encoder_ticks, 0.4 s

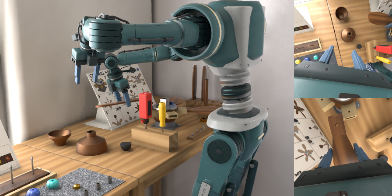R joints 68 -6 -75 39 55 -99 152, 541 -40 928, -11 -28 -95, -95 32 1, 64. L joints 96 74 -93 118 86 -73 20, 448 297 1102, 31 -14 -94, -43 -90 0, 58. Torso joints 503. Base. Camera -518 1308 1358, 55 -80 -23, -83 -56 -1
2824,1975,1199,2488,2679,918,3777,64,3139,2888,993,3391,3028,1216,2271,58,503,0,0,2048

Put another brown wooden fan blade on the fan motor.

2825,1951,1191,2461,2669,922,3776,55,3138,2889,993,3391,3028,1217,2271,58,503,0,0,2048
